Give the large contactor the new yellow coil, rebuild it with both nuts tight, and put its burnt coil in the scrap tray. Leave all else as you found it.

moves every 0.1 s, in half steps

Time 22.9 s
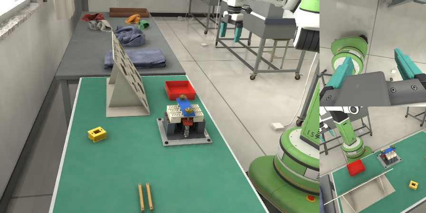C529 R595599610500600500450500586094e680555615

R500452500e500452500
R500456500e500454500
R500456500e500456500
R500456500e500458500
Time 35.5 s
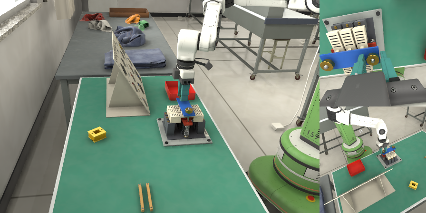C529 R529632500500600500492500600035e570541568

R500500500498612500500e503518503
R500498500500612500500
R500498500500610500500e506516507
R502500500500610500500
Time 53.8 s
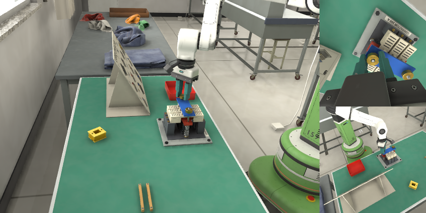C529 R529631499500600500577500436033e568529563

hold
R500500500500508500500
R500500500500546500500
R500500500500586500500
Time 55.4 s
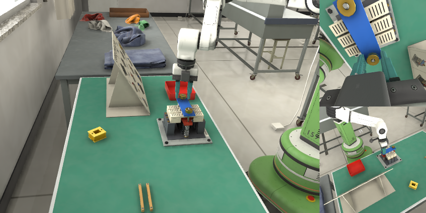C529 R529631499500600500401500516035e569535567

R500500500500614500500e503508505
R500500500500614500500
R500500500500612500500e503510505
R500500500500612500500
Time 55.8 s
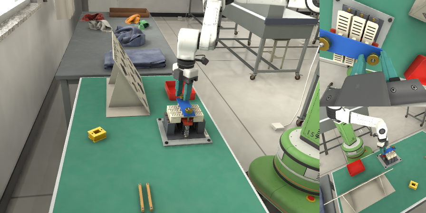C529 R529631500500600500445500584035e570538567

R500498500500612500500e503514505
R502500500498612500500
R500500502500612500500e503514505
R500500500500606500500
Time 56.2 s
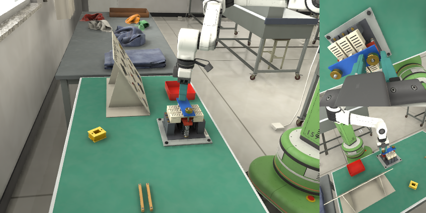C529 R529631500500600500524500597035e571541569

R500500500500566500500
R502500501500524500500
R500498500
R500498498500500500465
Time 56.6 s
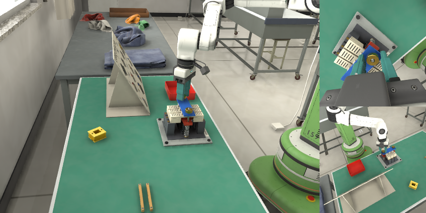C529 R529631500500600500552500586035e571543569

hold
hold
hold
R500500500
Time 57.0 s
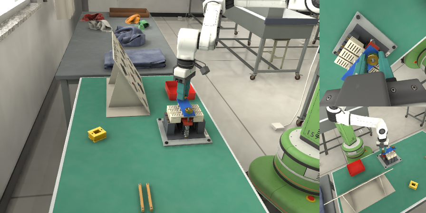C529 R529631500500600500552500586027e571543569

hold
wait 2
R500500500500454500500e497486497
R500500500500408500500
R500500500500390500500e497482497
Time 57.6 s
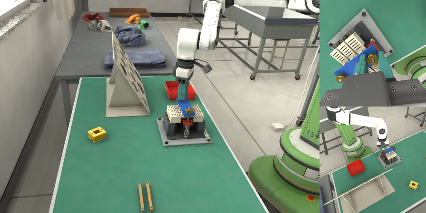C529 R529631499500600500522500598027e570541568

R500500500500388500500
R500500500500386500500e497484495
R500500500500388500500
R500500500500388500500e497486495
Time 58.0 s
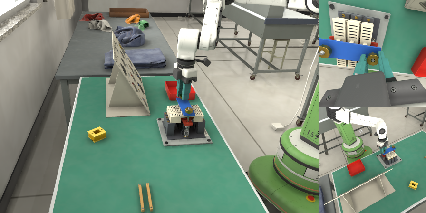C529 R529631499500600500443500582027e570538567

R500500500500388500500
R500500500500386500500e496484493
R500500500500386500500
R500500500500388500500
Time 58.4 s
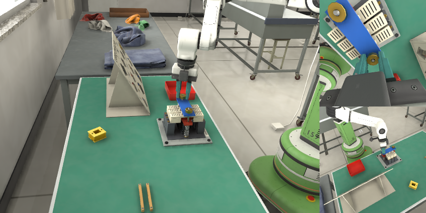C529 R529631499500600500401500513027e569534566

R500500500500388500500
R500500500500388500500
R500500500500388500500
R500500500500388500500
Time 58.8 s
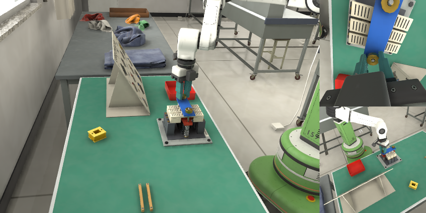C529 R529631499500600500423500436027e569534566

R500500500500386500500
R500500500500386500500e495474487
R500500500500388500500
R500500500500388502500e495486489
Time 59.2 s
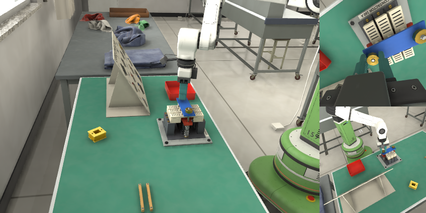C529 R529631499500600500495500400027e568531565

R500500500500388500500
R500500500500386500500e499490496
R500500500500394500500
R500496500500434500500
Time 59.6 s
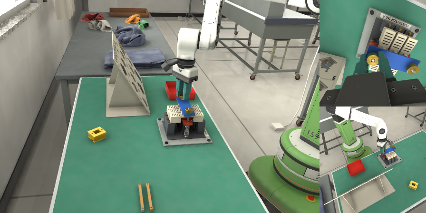C529 R529631499500600500569500428027e568529564

R500494500500476500500
hold
R500496500
hold
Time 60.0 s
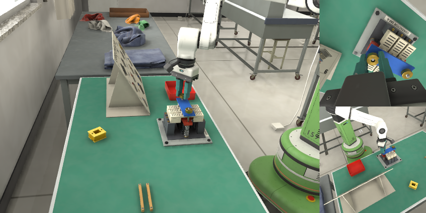C529 R529630499500600500577500436027e568529564

hold
hold
R500478502
R500456502500504500500
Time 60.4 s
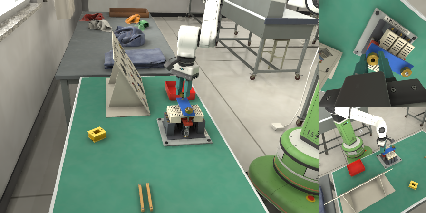C529 R529627500500600500576500435027e568528564

R499448504500516500500e508460508
R498454509500532500500
R492476516500558500500
R489502521500580500500e504500509
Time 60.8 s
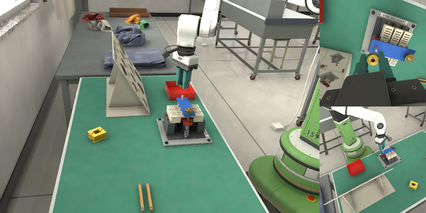C529 R528620502500600500552500414027e570522566

R487520524500592500500e501508506
R488528526500596500500e502514508
R486534528500600500500e502520510
R486534528500600500500e502524510
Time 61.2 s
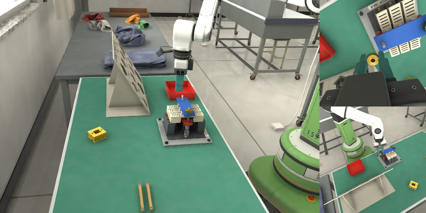C529 R525626508500600500483500402027e570525568

R486532528500600500500e502526510
R488532528500600500500e502524508
R488532526500600500500e501522506
R486536526500598500500e501524504
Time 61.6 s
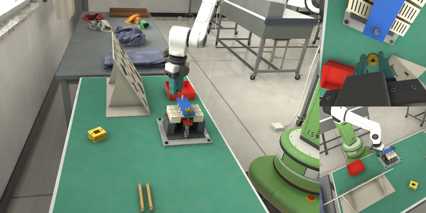C529 R522633513500600500421500439027e571530570

R487548524500586502500
R492564518500568502500
R495580512500542500500
R497590505500520500500e495564481
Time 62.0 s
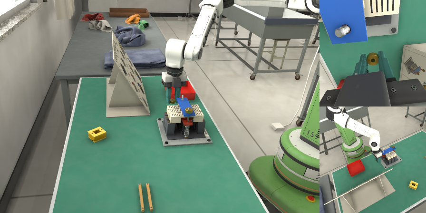C529 R520648517500600500403500477027e571540569

R498582500500508500500
R500564500
R500542502
R502524500500500502515
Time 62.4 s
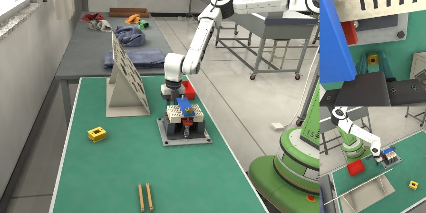C529 R520661517500600500402500479027e570551566

R500508500500500502511
R500502500
hold
hold
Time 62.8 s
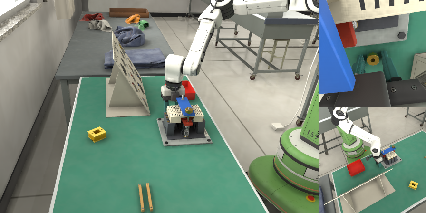C529 R520662517500600500402500479038e571552565

hold
hold
hold
R502476500
R502452500
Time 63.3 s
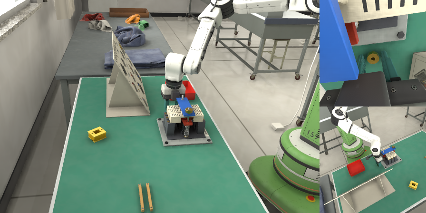C529 R521658517500600500402500479038e571551566

R500438500e497452511
R500436500
R500432498500502500500
R501430498500508498500
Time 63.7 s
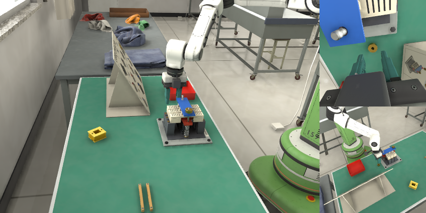C529 R520644517499600500402499481038e571540569

R504428491500518498500e502450510
R506426484500530500500e500448502
R508430473500552500500e499452496
R510440463500572500500e498460490
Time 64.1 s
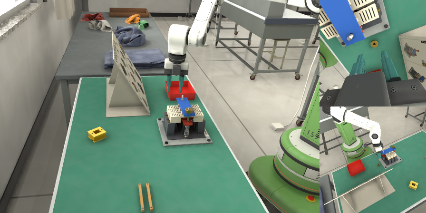C529 R522629512499600500401499511038e571530570

R514460456500586498500e494474483
R515474451500594498500e491486478
R517486451500600500500e488498474
R516490449500602500500e487500472
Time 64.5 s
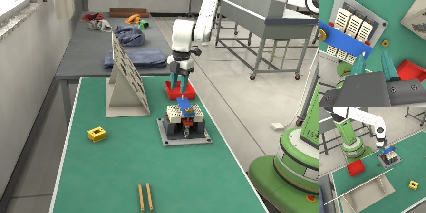C529 R525624502500600500431500572038e569526566

R515492449498602500500e487500470
R515494449498602500500e489496472
R515494449500602500500e488498468
R516492449500602500500e488500468
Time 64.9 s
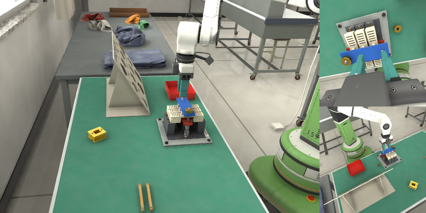C529 R528623491500600500498500600038e567526559

R516490449500602500500e488500466
R517492451498602500500e491496469
R515494449498600500500e490502465
R515494451500596500500e492500467
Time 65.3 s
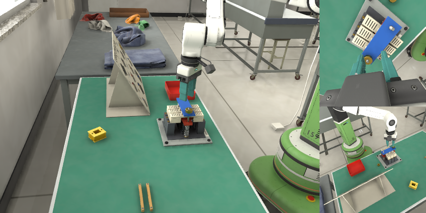C529 R531622480500600500566500575038e564526552

R513496458500584500500e493500471
R510506467500568500500e494506477
R506528480500544500500e493522479
R503548489500524500500e494534485
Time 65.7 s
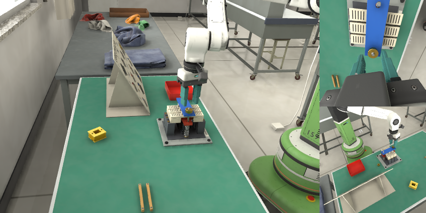C529 R533625474500600501591499540038e563528546

R501548496498512500500e495534489
R501538498498504500462
R500520500
hold
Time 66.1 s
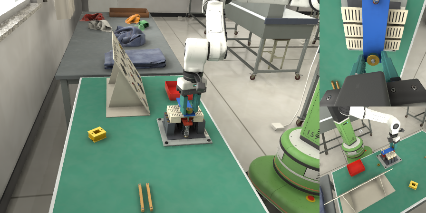C529 R533632474500600500593500537038e562533545

hold
hold
hold
hold
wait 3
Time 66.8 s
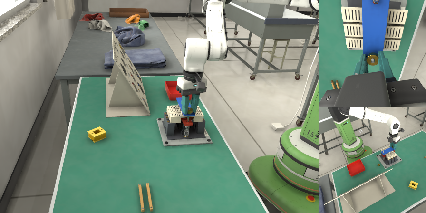C529 R533632474500600500593500537026e562533545

R500498500500454500500
R500498500500408500500e497494495
R500498500500388500500
R500498500500388500500e499490496
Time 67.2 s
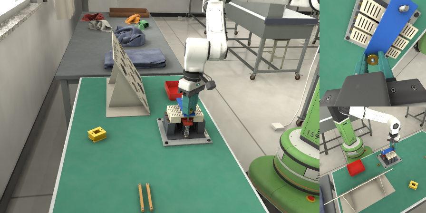C529 R533632474500600500561500579026e562533545

R500498500500388500500
R500498500500388500500e501492496
R500498500500388500500
R500498500500388500500e499492496
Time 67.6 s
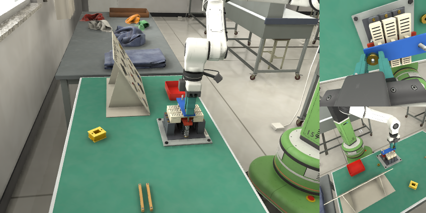C529 R533632474500600500483500599026e562531544

R500498500500388500500
R500498500500388500500
R500498500500388500500
R500498500500388500500
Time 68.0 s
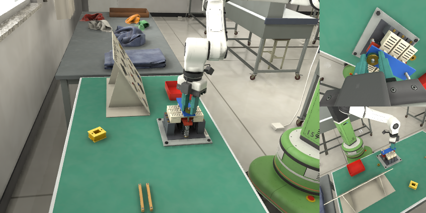C529 R533632474500600500416500555026e562531544

R500498500500388500500
R500498500500388500500
R500498500500388500500
R500498500500388500500
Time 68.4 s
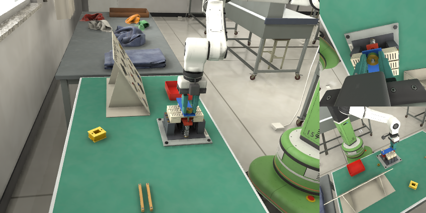C529 R533632474500600500403500476026e562532544

R500498500500388500500
R500498502500388500500
R500498502500388500500
R500498502500388500500
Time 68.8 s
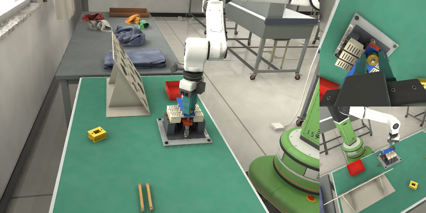C529 R533632474500600500452500412026e562533545

R500498500500388500500
R500498500500388500500
R500498500500388500500
R500498502500388500500
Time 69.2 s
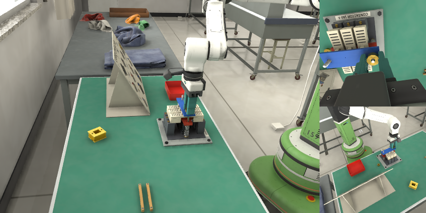C529 R533632474500600500532500405026e562533545

R500498502500388500500
R500498500500396500514
R500498500500434500509
R500498500500474500500
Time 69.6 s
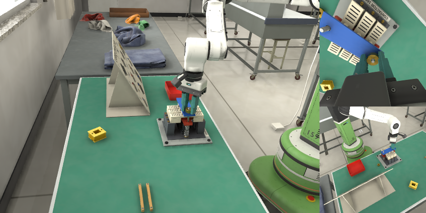C529 R533632474500600500585500447026e562533545

hold
hold
R500500502
R500500500500508500500
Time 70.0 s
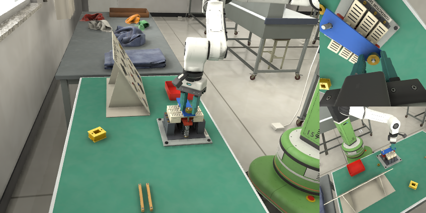C529 R533632474500600500586500449035e562533545

R500500500500546500500
R502500500500588500500
R500500502500608500500
R500500500500612500500
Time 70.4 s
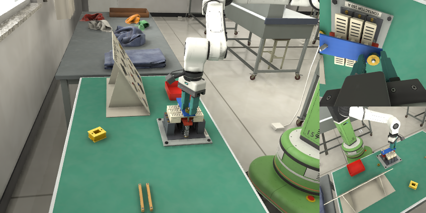C529 R533632474500600500548500413035e563536546

R500498500500612500500
R500498500500612500500
R502500500500612500500
R500500500500612502500
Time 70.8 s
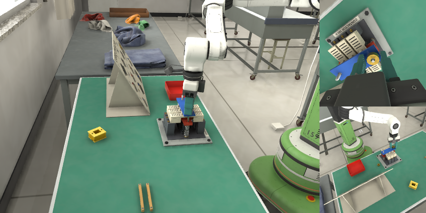C529 R533632474500600500468500405035e563541548

R502500500500612500500
R500500500500612500500
R500500500500612500500e486416466
R500498500500612500500
